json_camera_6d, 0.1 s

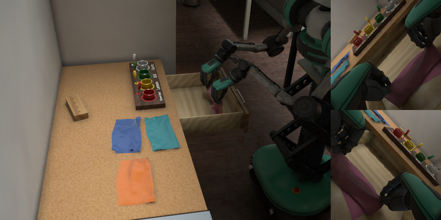R 222 -131 1961, -4 83 55, -93 18 -33, 0, tips 16 44 124, 22 56 127, 3 50 126, -13 47 122, -27 49 110. L 256 -50 1816, -2 84 55, 99 7 -8, 0, tips 16 -43 125, 22 -55 126, 4 -51 127, -13 -47 121, -28 -49 110. Base. Camera 1763, -1 -83 -56
{"right": {"position": [0.222, -0.131, 1.961], "rotation": [0.378, 0.524, -0.764, -0.925, 0.182, -0.333], "gripper": 0.000, "thumb": [0.016, 0.044, 0.124], "index": [0.022, 0.056, 0.127], "middle": [0.003, 0.050, 0.126], "ring": [-0.013, 0.047, 0.122], "little": [-0.027, 0.049, 0.110]}, "left": {"position": [0.256, -0.050, 1.816], "rotation": [0.109, -0.541, 0.834, 0.994, 0.073, -0.082], "gripper": 0.000, "thumb": [0.016, -0.043, 0.125], "index": [0.022, -0.055, 0.126], "middle": [0.004, -0.051, 0.127], "ring": [-0.013, -0.047, 0.121], "little": [-0.028, -0.049, 0.110]}, "base": [0.000, 0.000, 0.000]}

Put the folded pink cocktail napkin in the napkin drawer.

{"right": {"position": [0.211, -0.123, 1.965], "rotation": [0.378, 0.525, -0.763, -0.925, 0.175, -0.338], "gripper": 0.000, "thumb": [0.018, 0.064, 0.116], "index": [0.020, 0.042, 0.121], "middle": [0.004, 0.043, 0.123], "ring": [-0.013, 0.047, 0.122], "little": [-0.027, 0.050, 0.110]}, "left": {"position": [0.242, -0.043, 1.819], "rotation": [0.108, -0.539, 0.835, 0.994, 0.079, -0.078], "gripper": 0.000, "thumb": [0.016, -0.053, 0.121], "index": [0.021, -0.047, 0.123], "middle": [0.005, -0.044, 0.124], "ring": [-0.013, -0.048, 0.122], "little": [-0.028, -0.049, 0.110]}, "base": [0.000, 0.000, 0.000]}
